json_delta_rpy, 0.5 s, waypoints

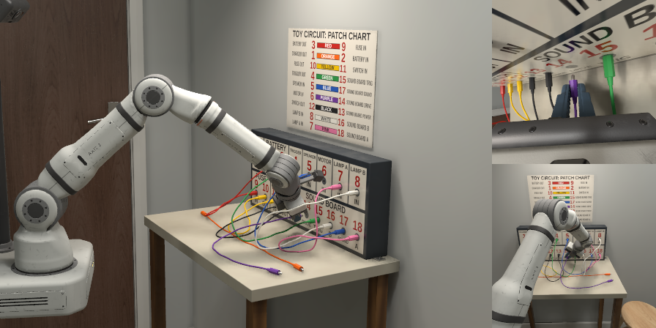R 732 80 57, 29 64 -71, 28 -77 -58, 11. Base. Camera 327 -1771 592, 14 97 -20, 99 -14 1

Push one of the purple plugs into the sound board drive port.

{"arm": {"position": {"x": 15.0, "y": 6.6, "z": 0.4}, "grip": 0.00}, "base": {"forward": 0.1, "left": 0.0, "turn_left": 0.0}}
